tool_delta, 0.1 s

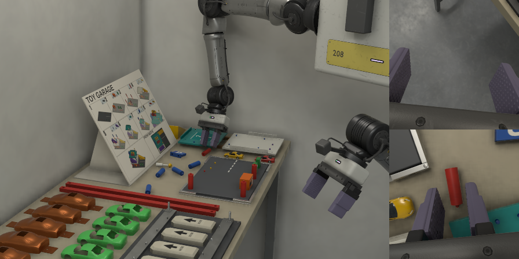R 62 688 1938, -23 87 -45, -89 0 45, 28. L 292 543 1170, -53 82 -21, -36 0 93, 94. Base. Camera 724, 1 31 95, 100 -2 0

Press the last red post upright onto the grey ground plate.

R502500515500499500500 L500500500 B500500500
